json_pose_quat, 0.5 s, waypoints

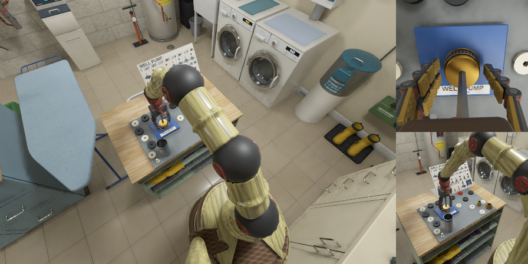R 637 296 866, 1 0 -100, 42 -91 0, 73. Camera 45 183 1732, 48 -10 -87, -19 -98 0
{"arm": {"position": [0.637, 0.296, 0.866], "rotation": [0.000, 0.977, 0.213, 0.004], "gripper": 0.073}}

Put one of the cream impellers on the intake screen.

{"arm": {"position": [0.636, 0.297, 0.977]}}
